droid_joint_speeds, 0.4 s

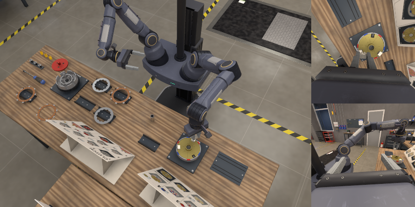R joints 24 19 25 109 53 88 53, 344 -58 283, -31 95 -7, 94 32 9, 110. L joints 42 41 58 60 122 -94 63, 545 421 171, 3 6 -100, 86 -50 -1, 20. Torso joints 524. Base. Camera 1069 614 1329, -42 -35 -84, -55 83 -7

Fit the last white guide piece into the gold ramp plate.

[0.00, 0.00, 0.00, 0.00, 0.00, 0.00, 0.00, 0.00, -0.26, 0.28, -0.13, -0.56, -0.16, -0.10, -0.23, 0.88, 0.000, 0.000, 0.000, 0.000]
